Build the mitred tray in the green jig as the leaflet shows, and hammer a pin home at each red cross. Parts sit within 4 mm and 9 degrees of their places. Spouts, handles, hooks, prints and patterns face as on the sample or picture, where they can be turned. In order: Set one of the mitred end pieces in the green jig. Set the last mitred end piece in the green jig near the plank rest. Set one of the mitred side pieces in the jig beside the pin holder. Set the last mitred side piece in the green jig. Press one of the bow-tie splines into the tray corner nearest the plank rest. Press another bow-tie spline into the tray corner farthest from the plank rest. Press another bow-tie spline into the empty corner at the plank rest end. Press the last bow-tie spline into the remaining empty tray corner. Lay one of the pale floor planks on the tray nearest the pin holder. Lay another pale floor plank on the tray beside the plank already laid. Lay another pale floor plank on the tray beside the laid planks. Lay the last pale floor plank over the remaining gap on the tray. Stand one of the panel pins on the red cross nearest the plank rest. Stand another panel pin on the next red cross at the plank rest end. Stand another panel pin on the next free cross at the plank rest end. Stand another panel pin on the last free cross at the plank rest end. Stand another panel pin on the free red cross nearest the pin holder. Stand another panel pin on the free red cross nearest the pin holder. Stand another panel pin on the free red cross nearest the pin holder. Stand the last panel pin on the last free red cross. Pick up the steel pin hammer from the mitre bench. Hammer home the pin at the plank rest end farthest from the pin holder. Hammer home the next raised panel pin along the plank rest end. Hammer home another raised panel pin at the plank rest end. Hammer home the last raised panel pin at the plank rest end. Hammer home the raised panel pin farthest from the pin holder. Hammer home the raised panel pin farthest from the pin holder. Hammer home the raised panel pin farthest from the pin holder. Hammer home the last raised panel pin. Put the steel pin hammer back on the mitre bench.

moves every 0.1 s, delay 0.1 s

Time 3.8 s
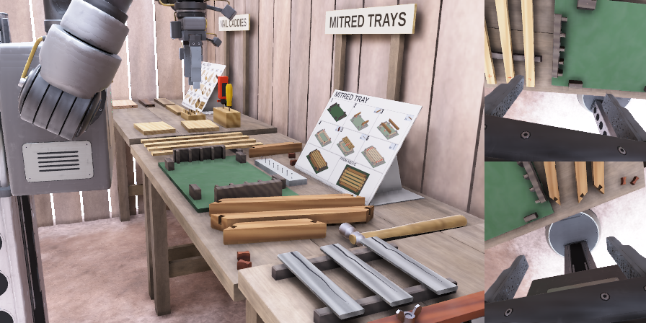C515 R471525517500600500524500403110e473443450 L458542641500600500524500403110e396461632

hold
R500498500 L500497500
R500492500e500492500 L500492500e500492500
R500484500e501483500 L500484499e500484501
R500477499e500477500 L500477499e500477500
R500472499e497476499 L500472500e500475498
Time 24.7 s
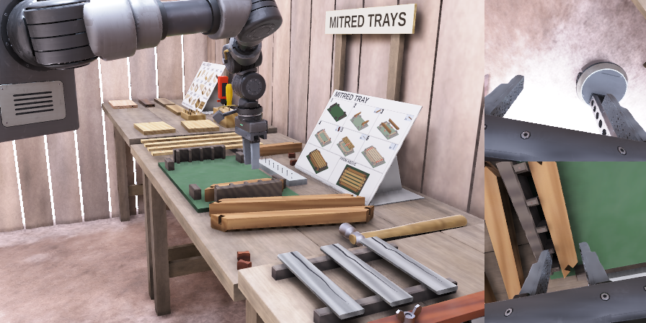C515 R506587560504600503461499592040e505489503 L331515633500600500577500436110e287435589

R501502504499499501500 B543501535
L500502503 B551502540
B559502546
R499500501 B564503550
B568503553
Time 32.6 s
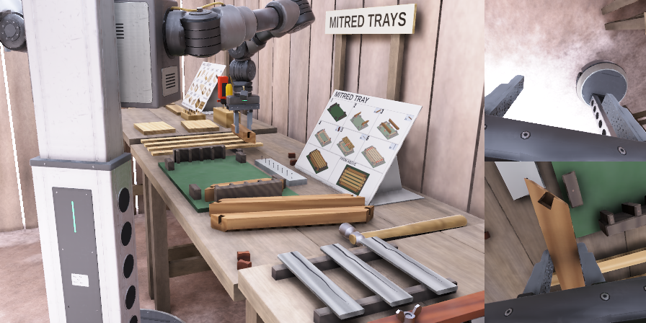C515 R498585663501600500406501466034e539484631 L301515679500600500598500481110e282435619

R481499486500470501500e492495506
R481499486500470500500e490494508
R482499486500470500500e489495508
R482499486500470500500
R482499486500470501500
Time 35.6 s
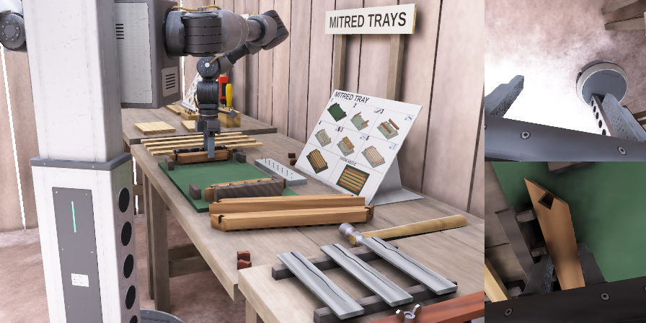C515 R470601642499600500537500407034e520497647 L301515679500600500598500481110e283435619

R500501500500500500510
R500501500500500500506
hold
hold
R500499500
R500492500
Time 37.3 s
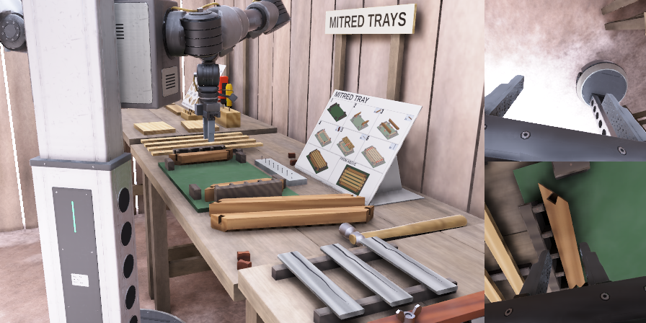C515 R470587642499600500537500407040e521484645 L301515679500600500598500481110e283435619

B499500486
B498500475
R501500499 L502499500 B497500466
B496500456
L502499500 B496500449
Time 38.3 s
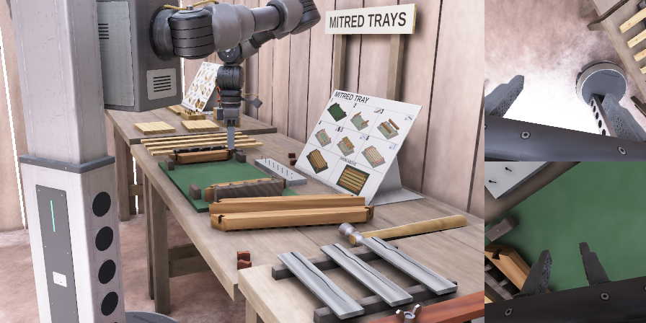C515 R491587614499600500507500400040e540485605 L342515702500600500587500451110e304435649

B494501417
L500499499 B495501417
B495501417
B494501418
B494501421
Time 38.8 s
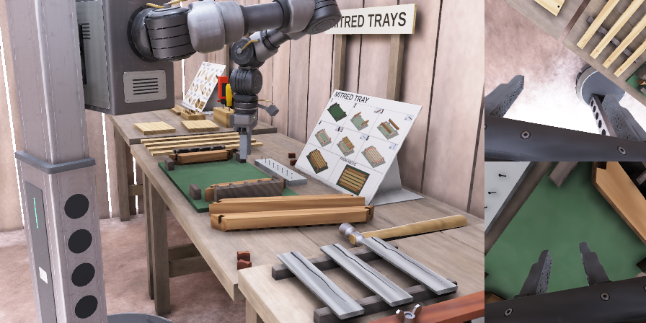C515 R502587583499600500477500403040e546485560 L387515711500600500569500427110e334435672

B495501426
B496501432
B496501437
L499501501 B497501444
B497501453
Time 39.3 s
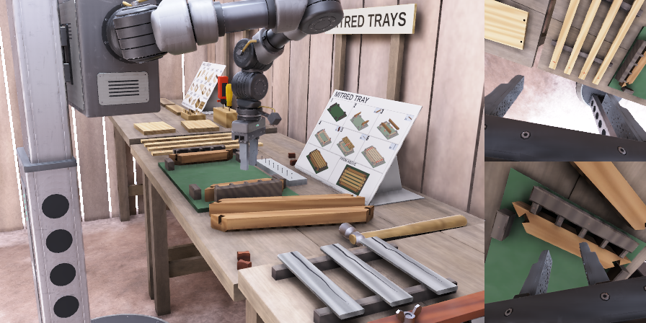C515 R503587555499600500453500412040e540485520 L425515708500600500548500412110e364435684

B498501462
B499501472
R500499501 L498500501 B500501482
hold
R500500502
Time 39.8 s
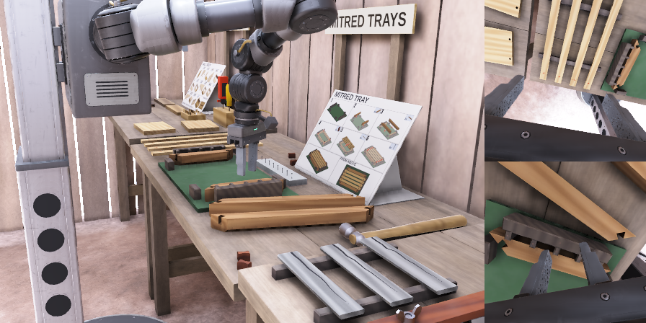C515 R502587543499600501444500417040e534485503 L440515704500600500539500408110e379435686

hold
hold
R500500499
hold
hold
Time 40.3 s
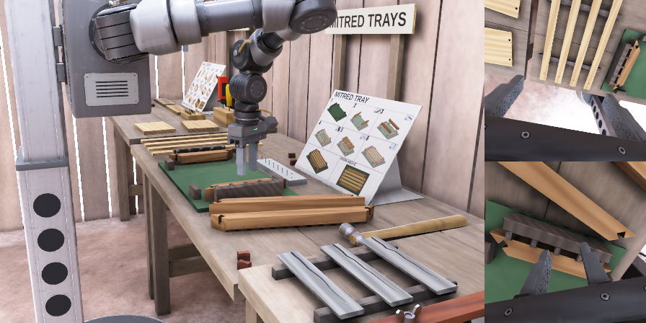C515 R502587544499600500444500417040e534485503 L440515704500600500539500408110e380435687

hold
R499499502500509500500 B500500500
R498499503500519500500
R497499504500527500500
R496499505500530500500
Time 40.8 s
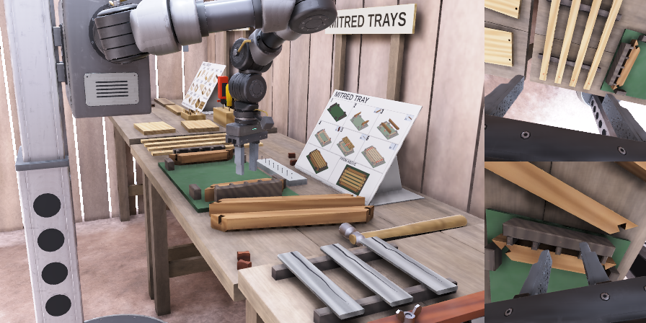C515 R502587544499600500430500428040e534484503 L440515704500600500539500408110e380435687

R496498506500531500500
R496498506500532500503e498496511
R496498505500532500500
R496498505500532500500
R496499506500533500500
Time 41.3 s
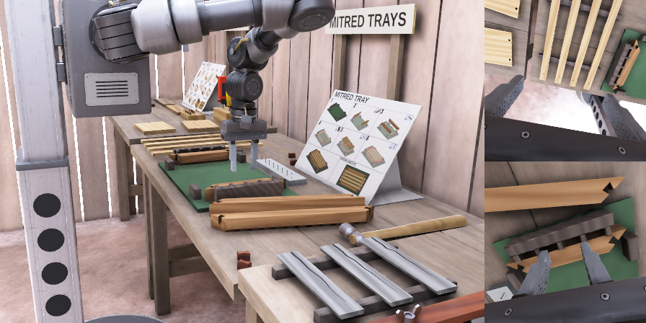C515 R500586547500600501403500477043e533483507 L440515705500600500539500408110e380435687

R496499506500532500500
R496499505500532500500
R496498505500532500500e497495511
R496498505499533500500
R496498505499532500500
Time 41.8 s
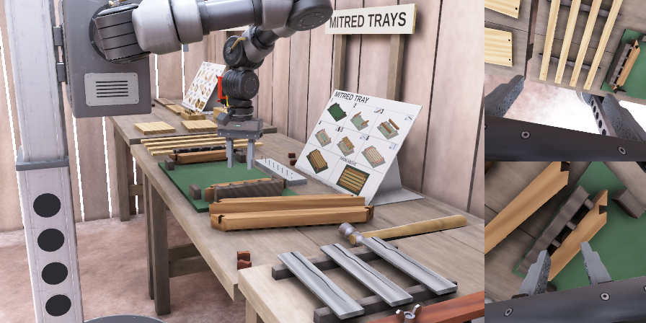C515 R498585550500600500406500533043e533483512 L440515704500600500539500408110e380435687

R496498506500532500500
R496499506500532500500
R496499505500532500500
R496499505500531500500
R497498504500527500500e498496506
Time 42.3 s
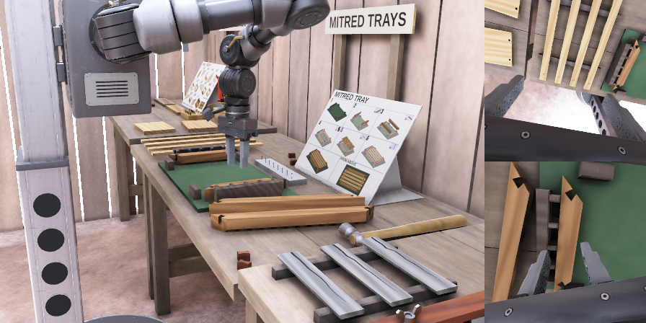C515 R496585553500600500439500579043e532482516 L440515704500600500539500408110e380435687

R498499503500521500500e497496507
R499499502500512500500
R499500501500506500500
hold
hold
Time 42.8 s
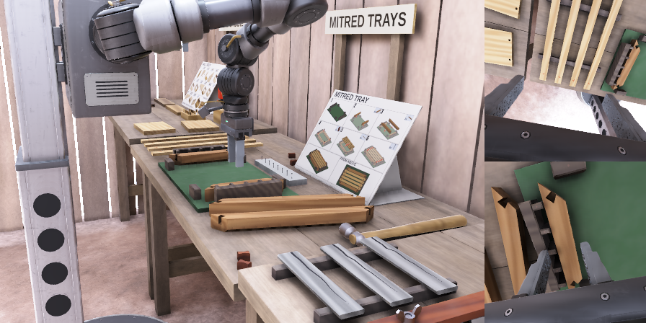C515 R495584554500600500462500592043e531481519 L440515705500600500539500408110e380435687

hold
R505498490500501500503
R511495479500503500500
R518493467500505500500
R523492458500505500500
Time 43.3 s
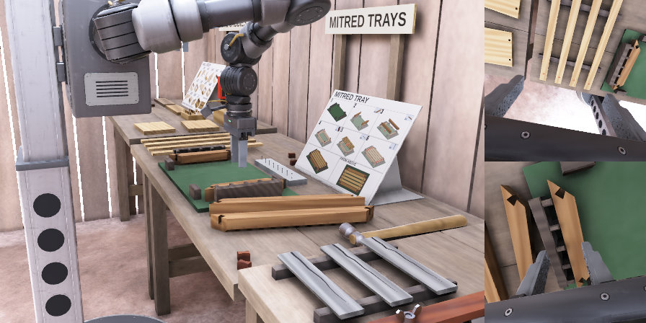C515 R498583549500600500464500593046e532480513 L440515705500600500539500408110e380435687

R525491453500506500500
R526490452500506500500e494492431
R526491453500506500503e489492431
R526491454500507500500e484499433
R525491453500507500500e480503434
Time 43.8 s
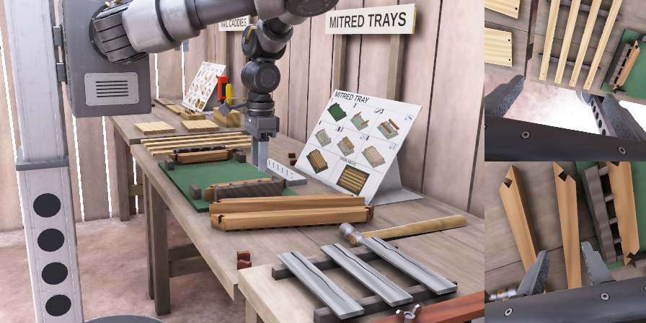C515 R511578525500600500475499597048e530477480 L440515704500600500539500408110e380435687

R524491456500506499500
R519493465499504499500
R513495477499503500500
R507497489
R504498495
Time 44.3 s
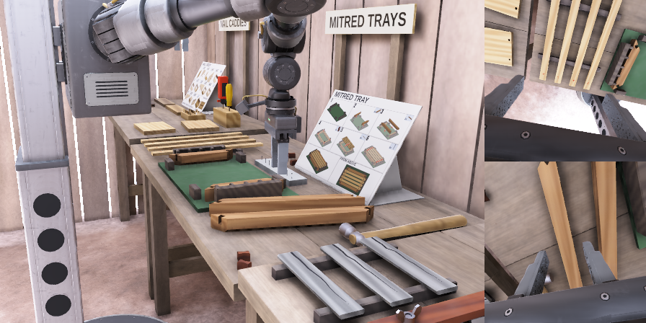C515 R521575507500600500483499599049e521478454 L440515704500600500539500408110e380435687

hold
hold
hold
hold
R504510501
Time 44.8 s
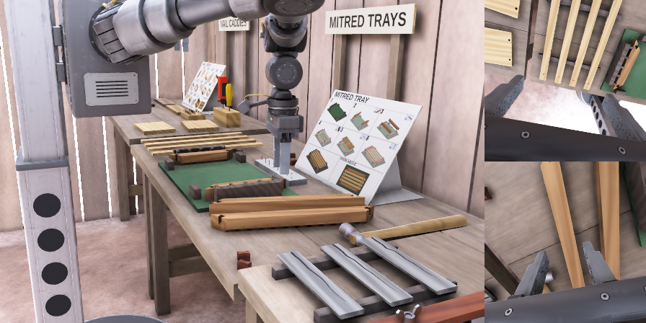C515 R522575507500600500483500599049e520478452 L440515704500600500539500408110e380435687

R509521502e506518502
R514533502500501500500e508529503
R518541502
R519543502e508536506
R516540503
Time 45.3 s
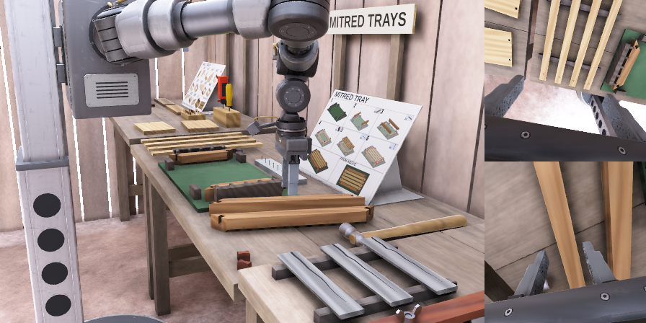C515 R528589508499600500484500599049e524488455 L440515704500600500539500408110e380435686

R510533501
R504526501
R501521500
R500518500
R500511500500500499500
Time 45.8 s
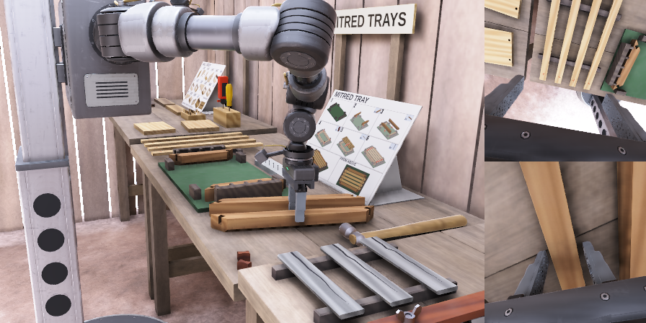C515 R531604508500600500484500599049e526501458 L440515704500600500539500408110e380435686

hold
hold
R500499500500500500474
hold
hold
hold
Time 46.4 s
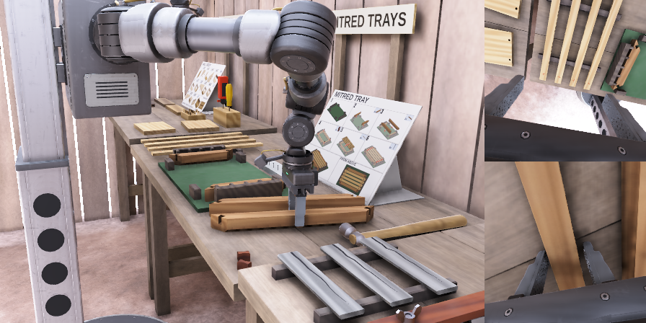C515 R531606508500600500484500599035e526502458 L440515704500600500539500408110e380435686

hold
hold
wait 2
R500488499
R499475500
R499461505501502500500
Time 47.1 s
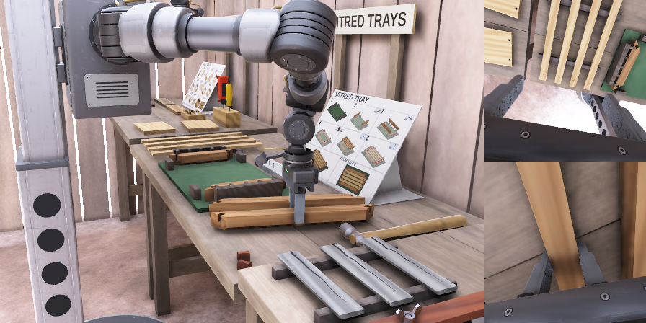C515 R532603508500600500484500599034e526502458 L440515704500600500539500408110e380435686

R496455512500505500500
R493463527500510500500e508475521
R490478541500515500500
R488491549500518500500
R487497550500519500500
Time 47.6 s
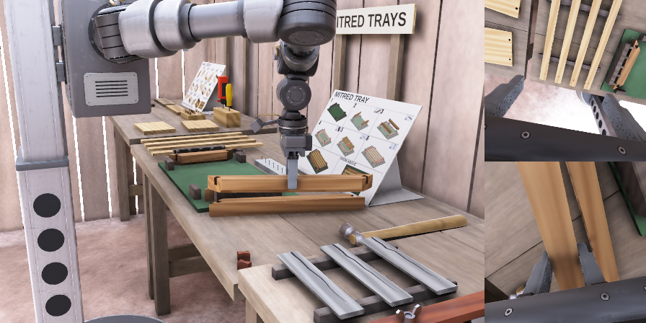C515 R528587521501600500501500600034e528491464 L440515704500600500539500408110e380435687

R487498550500519500500
R487498549500519500500
R487498549501519500500e507499550
R487498549501519500500e503499552
R488498550500519500500
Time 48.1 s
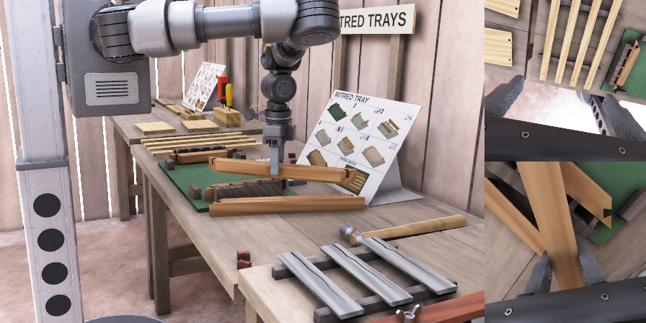C515 R521586546501600500535500594034e534491491 L440515704500600500539500408110e380435687

R487498549500519500500
R487498550501519500500
R487498549501518500500e493501548
R487498550501519500500e489492551
R487497549500519500500e486490550
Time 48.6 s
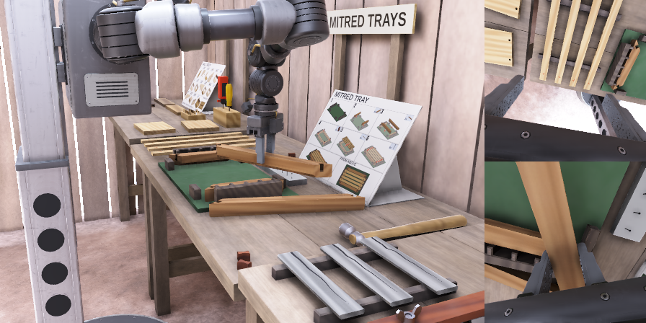C515 R515586572500600500564500577034e533492517 L440515704500600500539500408110e380435686

R487498550500519500500e485499547
R487498549500519500500e484504543
R488498548501519500500e482504541
R488498546501518500500e479500541
R490498537501514500500e480494534
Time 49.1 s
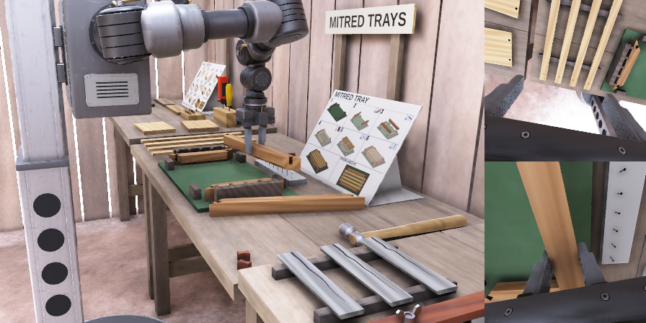C515 R508585597500600500587500550034e524492541 L440515705500600500539500408110e380435686

R493498527500510500500
R496499514500505500500
R499499506500503500500
R500499501501501500500
R500499500
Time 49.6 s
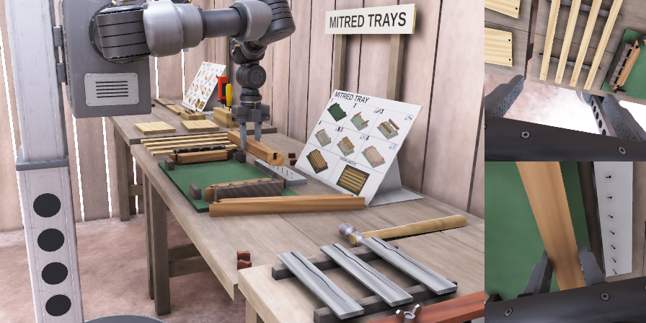C515 R505585607500600500593500537034e517491553 L440515705500600500539500408110e380435687

hold
hold
R500510499
R500521499499500500500
R500525499
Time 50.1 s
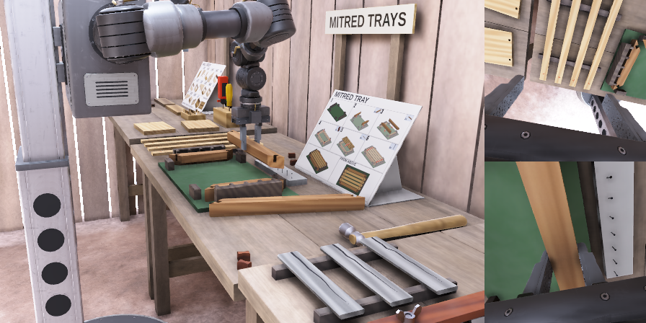C515 R505588607500600500593500538034e517492552 L440515705500600500539500408110e380435687

R500521499
R499515499
R498510499
hold
hold
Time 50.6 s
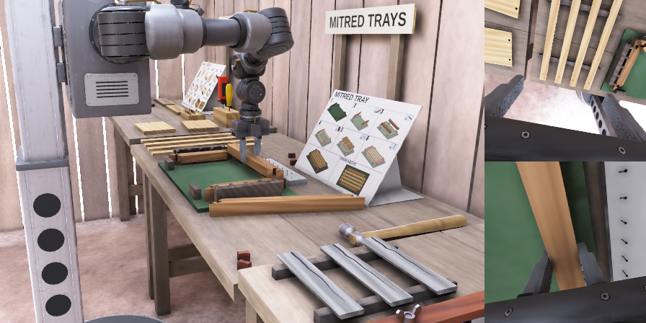C515 R505597607500600499593500538034e517499554 L440515705500600500539500408110e380435687

hold
R500508500
R500516500
R500517500
R500511500
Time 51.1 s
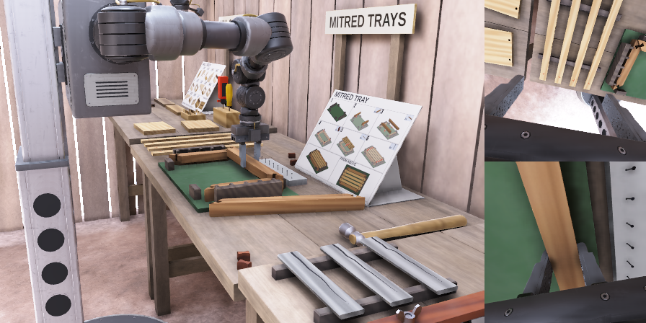C515 R505601607500600499593500538034e516502555 L440515705500600500539500408110e380435687

R500505499500500499500
hold
hold
hold
R500501500499500500511
hold
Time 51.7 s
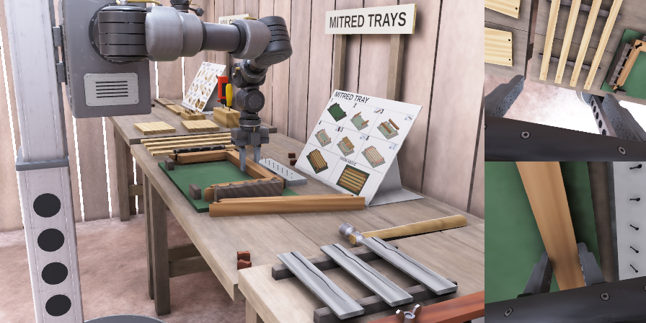C515 R505603607500600500593500538034e516504555 L440515705500600500539500408110e380435687

hold
hold
R500498500
R500488499e501489500
R500476498500499500500e503480497
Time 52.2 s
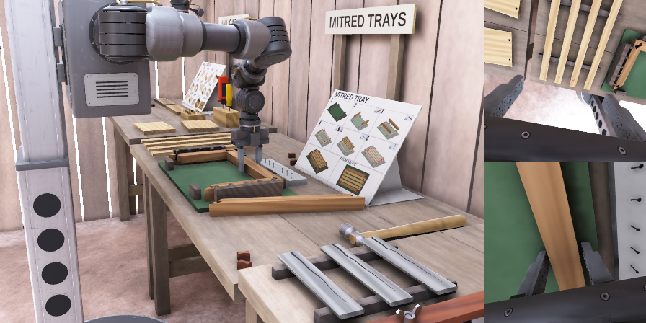C515 R505603607500600499593500538045e516504555 L440515705500600500539500408110e380435687

R501464494500497500500e507469491
R502458486500493500500
R505464470500485500500
R508477455500478500500
R510486446500473501500
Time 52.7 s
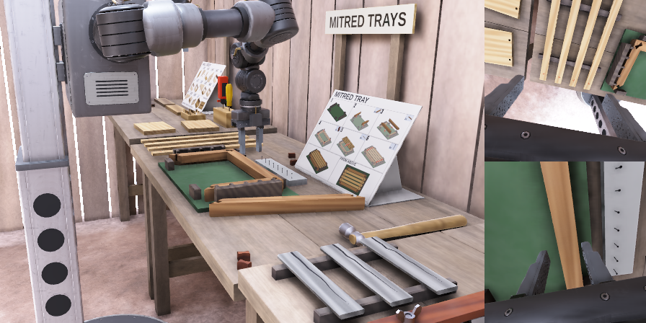C515 R506587601501600500588499548045e520490548 L440515705500600500539500408110e380435687

R510490445500472501500
R509492445499472501500e515484453
R509492445499473500503e512483452
R508491445499473500500
R509491444499472500500
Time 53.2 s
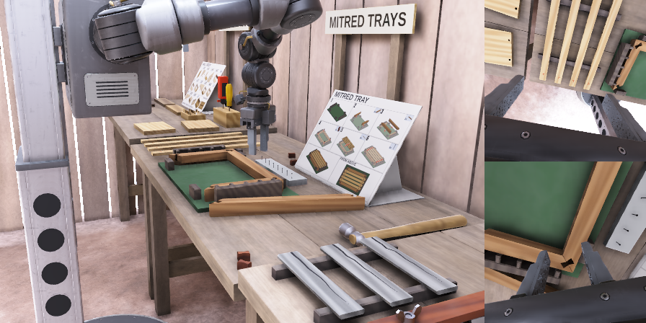C515 R511581573501600500555500583045e530481524 L440515704500600500539500408110e380435687

R509492445500472501500
R509492445500473501500
R509492446499473500500e498489446
R509492448499474500500
R506493460499479500500
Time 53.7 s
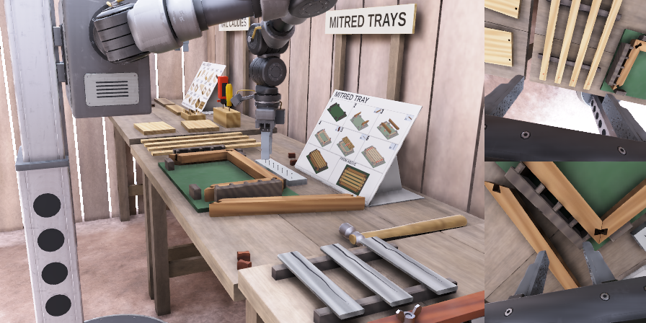C515 R516577545500600500510500600048e532476495 L440515704500600500539500408110e380435687

R504496473500486500500
R503498485500492500500
R502499493
R501499498499499500500
hold
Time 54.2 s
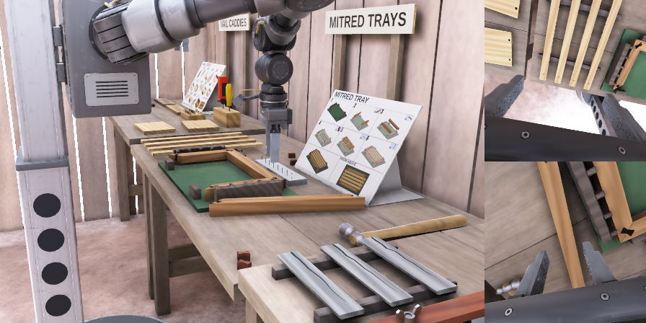C515 R518575532500600500486500599048e530475480 L440515704500600500539500408110e380435687

hold
hold
R504510500
R508521501
R514533502
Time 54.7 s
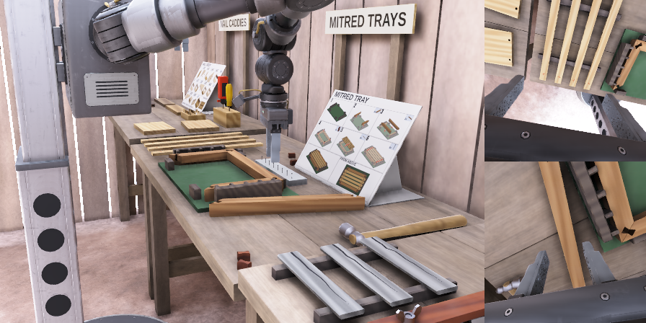C515 R519576532500600500486500599048e530476480 L440515704500600500539500408110e380435687

R518541503
R519544502501500500500e506538501
R516541501e504539500
R510533501
R504526501
